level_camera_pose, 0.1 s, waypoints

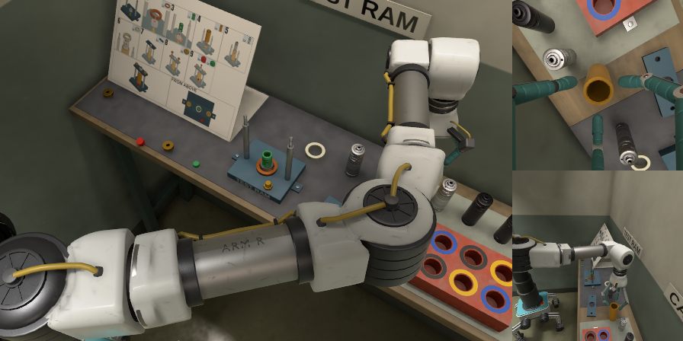R 337 808 551, 8 100 -5, -100 8 5, 60, tips 0 -37 199, 32 18 199, -31 18 200. Base. Camera 938, 0 82 57, 100 0 0
R584702388508600495400508505060t500500500i500500500m500500500 B500500500

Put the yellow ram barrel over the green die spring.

R584710388507600495400507505040t500511500i490494500m510494500
